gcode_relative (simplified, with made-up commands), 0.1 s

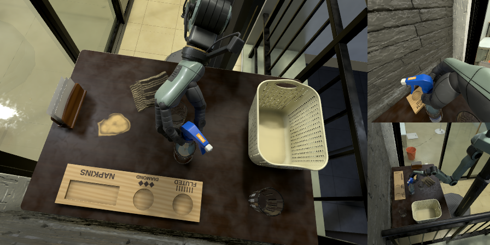R 415 487 946, 6 72 -69, 100 -9 0, 27, tips 20 32 148, 28 78 150, 6 79 150, -17 73 146. Base. Camera 519 597 1401, -22 -29 -93, -87 49 6

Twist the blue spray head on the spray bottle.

G91 G1 X0.2 Y0.6 Z-0.8 A0.2 B0.0 C-4.1 S12.4
